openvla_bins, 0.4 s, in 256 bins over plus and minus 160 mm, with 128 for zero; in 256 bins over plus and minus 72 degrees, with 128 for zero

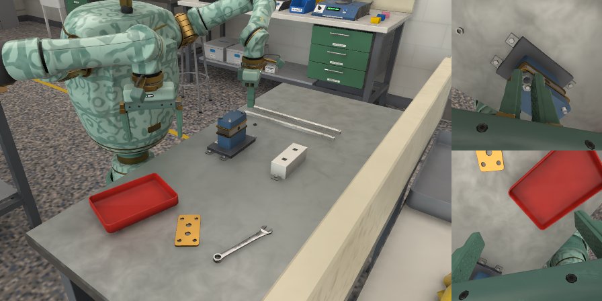R -172 -41 876, 1 86 51, -99 9 -14, 110. L 83 -158 1194, 0 86 51, -20 50 -84, 12. Base. Camera 629, 0 -86 -51

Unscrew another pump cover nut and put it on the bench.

128 128 128 128 128 128 255 180 118 178 127 194 168 1 128 128 128
